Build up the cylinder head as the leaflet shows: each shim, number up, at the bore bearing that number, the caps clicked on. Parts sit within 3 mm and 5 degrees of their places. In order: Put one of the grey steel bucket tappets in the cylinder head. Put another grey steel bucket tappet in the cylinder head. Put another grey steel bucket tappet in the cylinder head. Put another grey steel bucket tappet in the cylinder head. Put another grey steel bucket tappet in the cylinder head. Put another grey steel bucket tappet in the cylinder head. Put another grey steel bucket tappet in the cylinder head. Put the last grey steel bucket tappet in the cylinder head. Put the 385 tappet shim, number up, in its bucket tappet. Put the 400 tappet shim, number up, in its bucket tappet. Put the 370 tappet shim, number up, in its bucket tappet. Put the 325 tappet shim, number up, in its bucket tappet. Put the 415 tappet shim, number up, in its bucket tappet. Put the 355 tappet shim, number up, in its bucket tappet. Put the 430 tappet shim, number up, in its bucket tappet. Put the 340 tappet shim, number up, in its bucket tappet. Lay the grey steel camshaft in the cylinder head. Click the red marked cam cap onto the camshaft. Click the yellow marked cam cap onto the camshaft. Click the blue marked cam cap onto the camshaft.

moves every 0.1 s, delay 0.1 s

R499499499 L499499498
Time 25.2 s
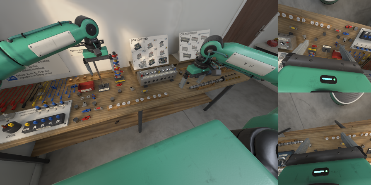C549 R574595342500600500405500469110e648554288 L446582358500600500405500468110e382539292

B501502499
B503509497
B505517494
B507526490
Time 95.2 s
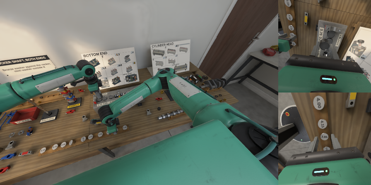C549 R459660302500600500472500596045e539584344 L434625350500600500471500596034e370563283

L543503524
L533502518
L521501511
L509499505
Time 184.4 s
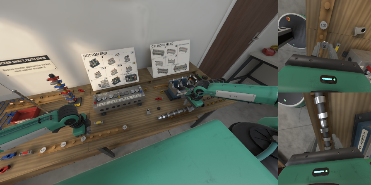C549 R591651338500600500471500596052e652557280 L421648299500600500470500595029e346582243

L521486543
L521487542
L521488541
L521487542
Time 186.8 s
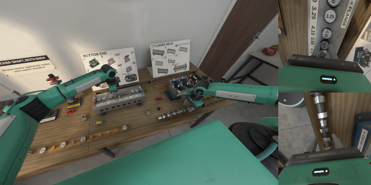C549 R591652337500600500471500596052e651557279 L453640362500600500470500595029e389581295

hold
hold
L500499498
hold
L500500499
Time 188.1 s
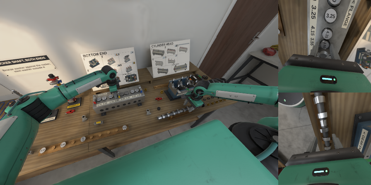C549 R591652337500600500471500596052e651557279 L453642362500600500470500595038e390582295

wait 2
L499491499
L499481498e499488503
L498468496
L495461492
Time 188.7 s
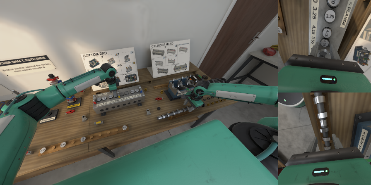C549 R591652337500600500471500596052e651557279 L453636362500600500470500596038e389579295

L486475478
L478497462
L473510455500500500500
L472515455500500500503
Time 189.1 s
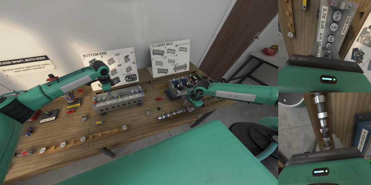C549 R591652337500600499471500596052e651557279 L446629351500600501470499595038e379576290

L473517455e467506467
L474517455
L473515456
L473515456
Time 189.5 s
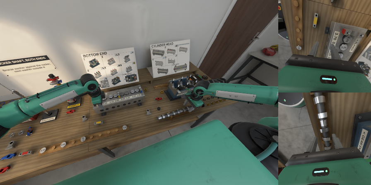C549 R591652338500600500471500596052e651557279 L434636332499600501470499595041e364579275

L473516456
L474516456
L474515456
L473515456499500500503
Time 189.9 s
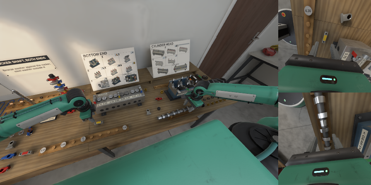C549 R591652338500600500471500596052e652557279 L422643313500600501470499595041e352581257

L473516457
L474517458
L478522462
L482527469
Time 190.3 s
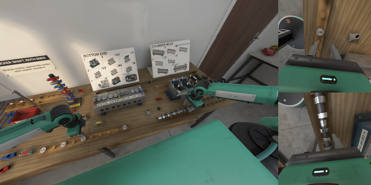C549 R591652338500600500471500596052e652557279 L411651295499600500470499595044e344581236

L489526482e497502483
L496520494e499503496
L500510499
L500502499500500500500
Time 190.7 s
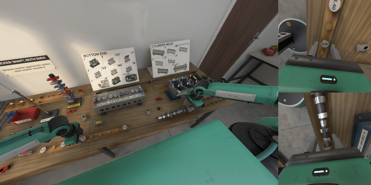C549 R591651338500600500471500596052e652557280 L407661289499600500470500596044e342581227

L500499499
hold
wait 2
L500499500
L500499500
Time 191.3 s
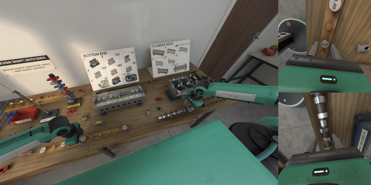C549 R591651338500600500471500596052e652557279 L407661288499600500470500596044e342582227

hold
hold
L500503500
L500506500
L501507500
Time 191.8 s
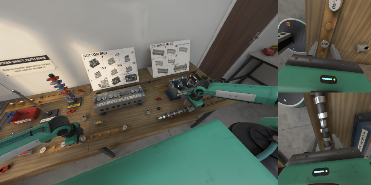C549 R591651338500600500471500596052e652557280 L407661289499600500470500596044e342582228

L501506500
L500504499
hold
hold
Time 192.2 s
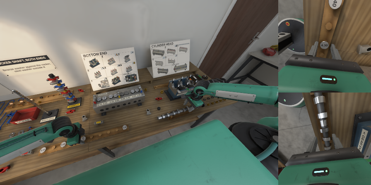C549 R591651338500600500471500596052e652557279 L407664289499600500470500596044e343583229

L500499499500500500497
hold
hold
L500499499501500499483
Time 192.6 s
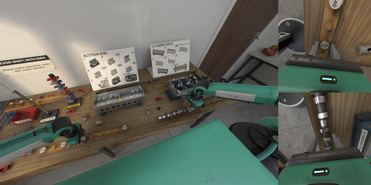C549 R591651338500600500471500596052e652557279 L407664289499600500470500596041e343583229

hold
L499500499500500500500
hold
L500499499500500500492
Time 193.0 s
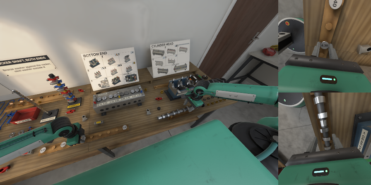C549 R591651338500600500471500596052e652557280 L407664289500600500470500596029e342583228

hold
hold
L500491499
L500481499
L503468502
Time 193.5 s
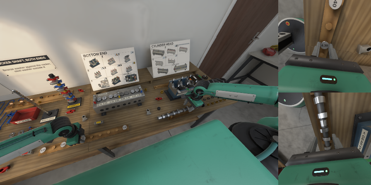C549 R591651338500600500471500596052e652557279 L407663289500600500470500596029e342583228

L508459508
L520464519
L531475530e512501548
L535482535
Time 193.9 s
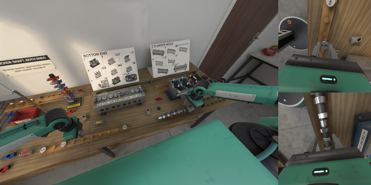C549 R591651338500600500471500596052e652557280 L412648294500600501470500595029e343580234

L536483536
L536483536
L536483536
L536483535
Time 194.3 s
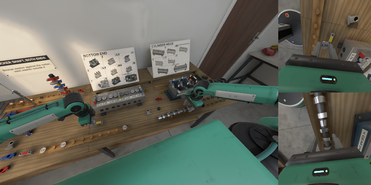C549 R591652338500600499471500596052e652557279 L428641309500600500470500595029e352581256

L536484535
L536484536e533493544
L535484537
L533485538
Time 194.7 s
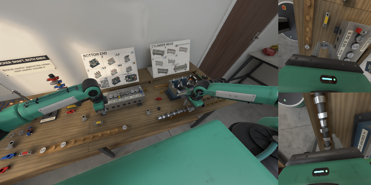C549 R591652338500600500471500596052e652557279 L444634326500600500470500595029e366580277

L531488539
L527491543
L523495547501500500500
L517500549
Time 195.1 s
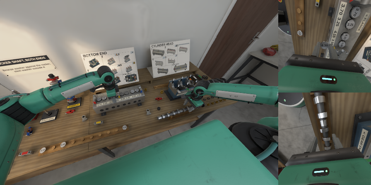C549 R591651338500600500471500596052e651557279 L458629344500600499470501595029e382577291

L511504546
L505505535
L501503522
L499501510
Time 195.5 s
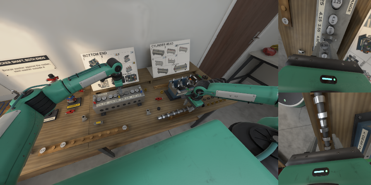C549 R590652337500600499471500596052e651557279 L464630363500600499470501595029e396576299

hold
hold
hold
hold
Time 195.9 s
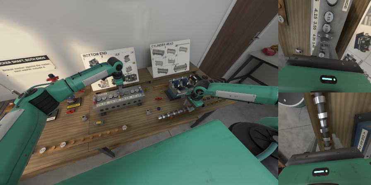C549 R591651337500600500471500596052e651557279 L464630366500600500470500595029e398576300

hold
hold
L499499498
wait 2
L500505499
L501512499
L500518499e504507500
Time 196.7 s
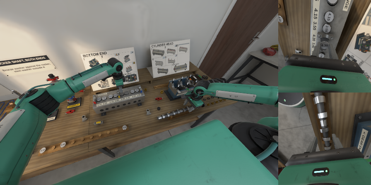C549 R591651337500600500471500596052e651557279 L464632366500600500470500595029e398577300

L499520499e503508499
L499516498e503507500
L499510498
L499504499
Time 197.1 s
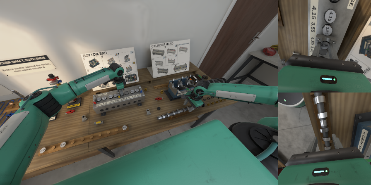C549 R591651337500600500471500596052e651557279 L464640366500600500470500595029e399580300

hold
hold
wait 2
L499498499500500500516
hold
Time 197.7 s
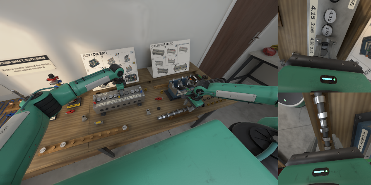C549 R591651337500600500471500596052e651557279 L464641366500600500470500595021e399581300

hold
hold
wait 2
L500491498
L500481498
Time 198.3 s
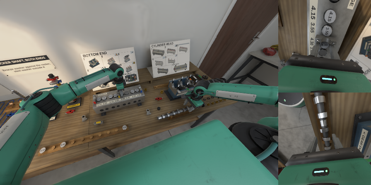C549 R591651337500600500471500596052e651557279 L464641366500600500470500595037e399581300

L498467497
L494461493
L482473482
L470492470
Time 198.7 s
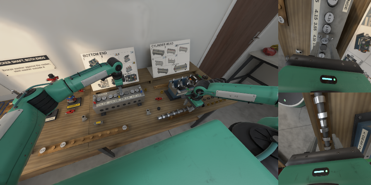C549 R591651337500600500471500596052e651557279 L463628365500600500470500596037e397575300

L464505463e459503475
L463510462500500500503
L464512463
L465513463
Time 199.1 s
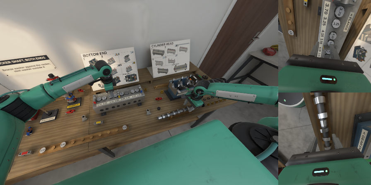C549 R591651337500600500471500596052e652557279 L449628351500600501470499595037e379576290

L464513463
L464512463
L464511462
L464511463e471501460
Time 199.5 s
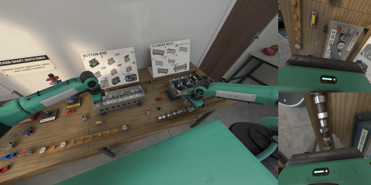C549 R591651338500600500471500596052e652557279 L433634335500600501470499595040e363579274

L464512463e473498459
L464512463e475497457
L464512463
L464512463499500500503
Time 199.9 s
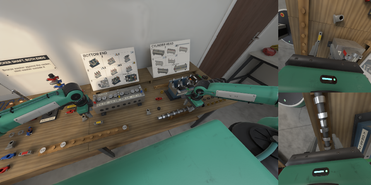C549 R591651338500600500471500596052e652557279 L417639319500600501470499595040e351579255

L465512463
L465511464
L464511463
L464512463
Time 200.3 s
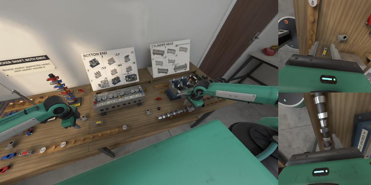C549 R591651338500600500471500596052e652557279 L402645304500600500470500596043e342577234

L465512463
L465513465
L470519469
L476525474
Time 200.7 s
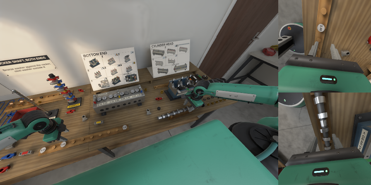C549 R591651338500600500471500596052e652557280 L386650288500600500470500596043e339572212

L486524485
L495519495
L500510499
hold
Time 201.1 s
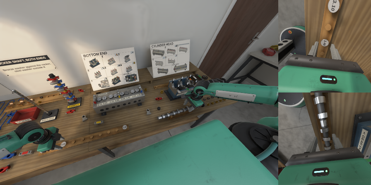C549 R591651338500600500471500596052e652557280 L379661282500600500470500596043e339572206

hold
hold
hold
hold
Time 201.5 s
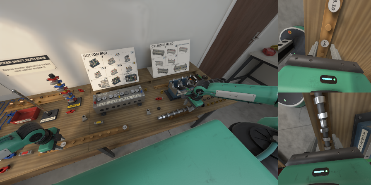C549 R591651338500600500471500596052e652557280 L379661281500600500470500596043e339572206

hold
L501500500
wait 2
L500499499
hold
L500500499
L499503499500500499500
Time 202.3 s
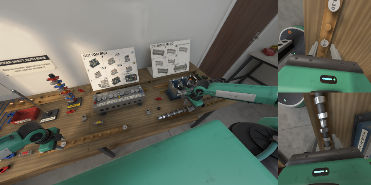C549 R591651338500600500471500596052e652557280 L379661282500600500470500596043e339572206

L499506498
L499506498
L499504499
hold
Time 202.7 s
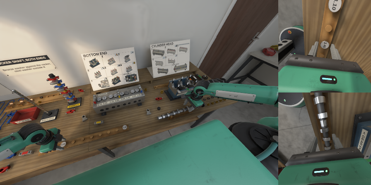C549 R591651338500600500471500596052e652557280 L379664281500600500470500596043e339573206

L500500499
L500500499501500500497
hold
L500499499
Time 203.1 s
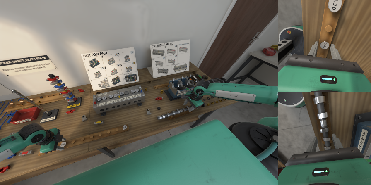C549 R591651338500600500471500596052e652557280 L379664281501600500470500596043e339573206

hold
hold
L500499499500500500481
hold
hold
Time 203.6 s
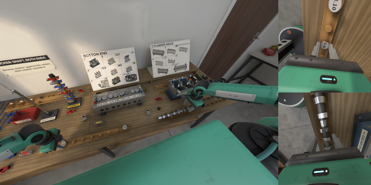C549 R591651338500600500471500596052e652557280 L379664281501600500470500596030e339573206

hold
L500499500500500500492
hold
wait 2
L500492499
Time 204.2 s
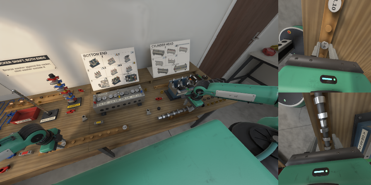C549 R591651338500600500471500596052e652557280 L379664281501600500470500596029e339573206

L501482499
L503469501e498487498
L507461506e498489502
L519466517e499499519
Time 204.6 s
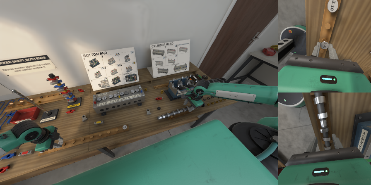C549 R591651338500600500471500596052e652557280 L380654282500600501470499596029e338569205

L531478527e500509537
L536485534
L537487535
L537488534
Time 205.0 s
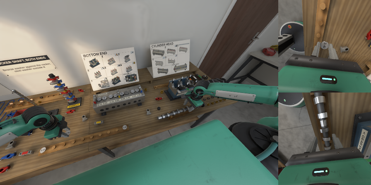C549 R591651338500600500471500596052e652557280 L393645295501600500470500596029e339572218

L537488533
L538487534
L537488534e518505553
L537488534
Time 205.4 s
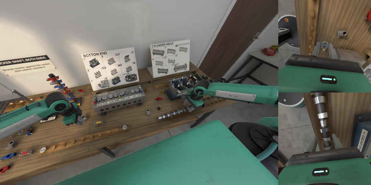C549 R591651338500600500471500596052e652557279 L410640310501600500470500595029e344577241

L537488534
L537488533
L536488533
L536488534
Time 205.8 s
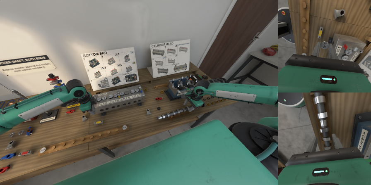C549 R591651338500600500471500596052e652557279 L426635325501600500470500595029e354579262

L537487534e532496542
L536488533e534494540
L536488533
L537489534
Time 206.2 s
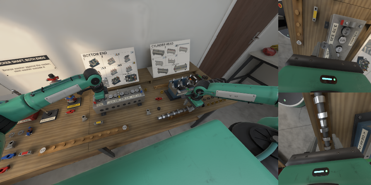C549 R591651338500600500471500596052e651557279 L443630340501600500470500595029e368577280

L537491534
L537494534
L536498534
L535502533
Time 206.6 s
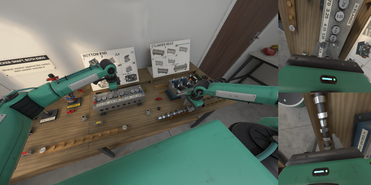C549 R591651337500600500471500596052e651557279 L460627356501600499470501595029e386576294

L533505531e544498521
L524505522e534497515
L515504514
L506502506
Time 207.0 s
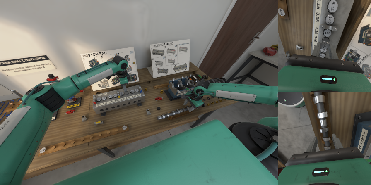C549 R590651337500600500471500596052e651557279 L472629367501600500470501595029e404575303

hold
hold
hold
hold
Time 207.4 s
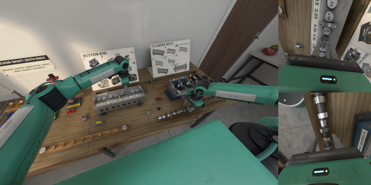C549 R591651337500600500471500596052e651557279 L474630369501600500470500595029e407575304

hold
hold
L499498498
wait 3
L499506499
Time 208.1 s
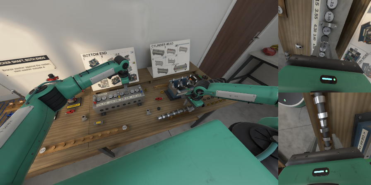C549 R591651337500600500471500596052e651557279 L474629369501600500470500595029e406575304

L498513499
L499519499500501500500
L499522499
L500518499
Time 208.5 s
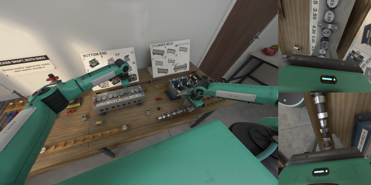C549 R591651337500600500471500596052e651557279 L473636369501600500471500596029e407578303

L500511498
L500505498
hold
hold
